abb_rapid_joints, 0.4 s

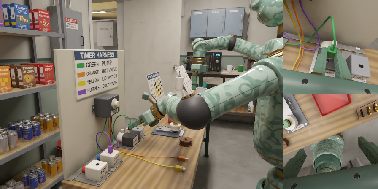R joints 124 36 -105 111 -103 100 -139, 453 -142 1009, 0 0 -100, 0 -100 0, 110. L joints 72 49 -82 110 35 -85 110, 617 257 875, 82 17 -55, 19 -98 -2, 17. Torso joints 265. Camera 127 991 1192, 51 -84 -20, -86 -52 0
T_ROB_R: MoveAbsJ [124.4,36.4,-105.1,111.3,-103.1,99.7,-139.4], vmax, fine, tool0;
T_ROB_R: g_MoveTo 110.0;
T_ROB_L: MoveAbsJ [71.6,49.1,-82.3,110.1,35.1,-85.3,109.5], vmax, fine, tool0;
T_ROB_L: g_MoveTo 16.8;
Set_torso [265.1];

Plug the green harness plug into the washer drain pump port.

T_ROB_L: MoveAbsJ [70.9,49.3,-82.7,109.9,33.0,-84.6,109.7], vmax, fine, tool0;
T_ROB_L: g_MoveTo 0.0;
